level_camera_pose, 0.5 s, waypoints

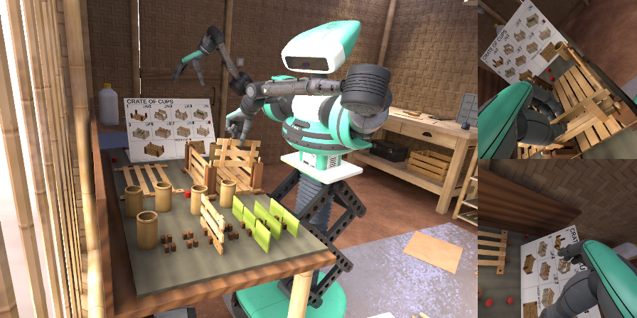R -204 131 1353, 0 100 -1, -100 0 9, 96, tips 15 -12 123, 21 106 124, 4 106 125, -13 107 122, -28 104 102. L 25 295 1050, -8 100 -2, 40 1 -91, 1, tips 16 -40 124, 22 -56 123, 4 -56 126, -10 -40 66, -21 -39 59. Base. Camera 512, 2 32 95, 100 -8 0
R449533588500600499400500509096t500500500i500500500m500500500r500500500l500500500 L506574512492600498540501409001t500500500i500500500m500500500r500500500l500500500 B500500500

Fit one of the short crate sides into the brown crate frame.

L504584511501600502540502409000t501484494i499507497m500507496
